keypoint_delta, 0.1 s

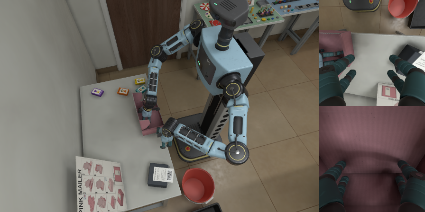R -126 1190 630, -28 96 -7, 27 1 -96, 104, tips 19 -60 131, 19 60 131, -19 61 131, -19 -60 131. L 9 1047 420, -18 98 11, 26 15 -95, 69, tips 19 43 131, 19 -43 131, -19 -43 131, -19 42 131. Base. Camera 2016, -1 85 53, 100 1 0

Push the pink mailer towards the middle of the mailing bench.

R501500501498500504501500495t500500500i500500500m500500500r500500500 L500500500501500496499499504t500500500i500500500m500500500r500500500 B500500500
